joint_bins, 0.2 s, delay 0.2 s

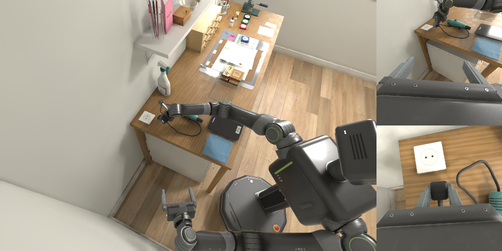R joints 17 58 74 34 -73 43, 537 -683 810, 35 -43 -83, -77 -64 0, 35. L joints 61 -12 59 61 -90 111, 598 -178 978, -14 -88 -45, -96 23 -14, 110. Torso joints 624. Camera 664 -5 1848, -23 -47 -85, -94 35 6

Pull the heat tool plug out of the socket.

126 128 129 129 130 129 148 128 128 128 128 128 128 254 128
